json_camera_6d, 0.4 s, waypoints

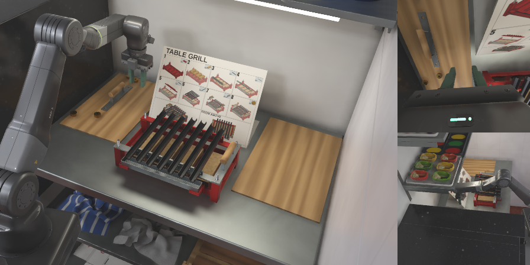R -238 -196 1537, -9 77 63, 91 32 -26, 39. Base. Camera 982, 6 -78 -62
{"arm": {"position": [-0.238, -0.196, 1.537], "rotation": [0.398, -0.552, 0.733, 0.913, 0.316, -0.258], "gripper": 0.039}, "base": [0.000, 0.000, 0.000]}

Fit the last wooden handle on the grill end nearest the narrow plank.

{"arm": {"position": [-0.342, -0.244, 1.637], "rotation": [0.399, -0.557, 0.729, 0.915, 0.293, -0.277], "gripper": 0.039}, "base": [0.000, 0.000, 0.000]}
